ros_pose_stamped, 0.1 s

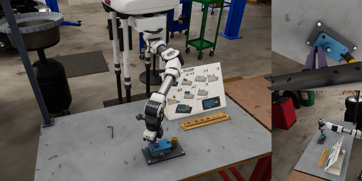R 846 -300 101, 0 1 -100, -62 78 1, 8. Base. Camera 1452 -618 872, -78 31 -55, 39 92 -3
pose: {position: {x: 0.8463, y: -0.3001, z: 0.1012}, orientation: {x: 0.331, y: -0.944, z: -0.004, w: 0.000}}
gripper: {position: 0.0084}
base: {forward: 0.0000, left: 0.0000, turn_left: 0.000}

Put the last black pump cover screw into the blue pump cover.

pose: {position: {x: 0.8472, y: -0.2996, z: 0.0945}, orientation: {x: 0.331, y: -0.944, z: -0.008, w: 0.002}}
gripper: {position: 0.0000}
base: {forward: 0.0000, left: -0.0001, turn_left: 0.000}
